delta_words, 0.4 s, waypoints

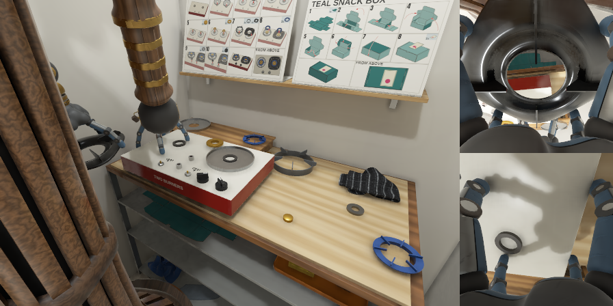R -313 455 974, 11 99 -7, -20 9 97, 195, tips 0 -110 179, 115 5 177, 7 115 176, -110 0 179. L -516 380 737, 12 98 13, -99 13 -5, 195, tips 0 126 167, 127 0 167, 0 -127 167, -127 0 167. Base. Camera 1362, -1 47 88, 100 1 0

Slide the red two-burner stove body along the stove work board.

R right 47 up 1 near 31 cw 1 tipright 1 close 9t500500500i487488504m488483506r500500500 L up 1t495458511i434500513m500566512r562499512 B500500500
